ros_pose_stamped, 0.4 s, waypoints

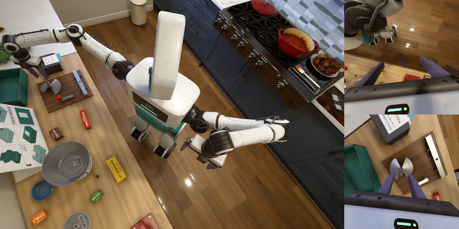R 286 -735 147, 0 0 -100, -48 88 0, 48. L 212 307 389, 0 0 -100, 0 100 0, 128. Base. Camera 436 193 1089, -43 -11 -90, -55 82 16
right_pose: {position: {x: 0.2861, y: -0.7352, z: 0.1467}, orientation: {x: -0.249, y: 0.969, z: 0.002, w: 0.001}}
right_gripper: {position: 0.0481}
left_pose: {position: {x: 0.2117, y: 0.3070, z: 0.3890}, orientation: {x: 0.000, y: 1.000, z: 0.000, w: 0.001}}
left_gripper: {position: 0.1280}
base: {forward: 0.0000, left: 0.0000, turn_left: 0.000}

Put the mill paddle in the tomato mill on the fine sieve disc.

right_pose: {position: {x: 0.2868, y: -0.7356, z: 0.0704}, orientation: {x: -0.249, y: 0.969, z: 0.002, w: 0.001}}
base: {forward: -0.0001, left: 0.0000, turn_left: 0.000}
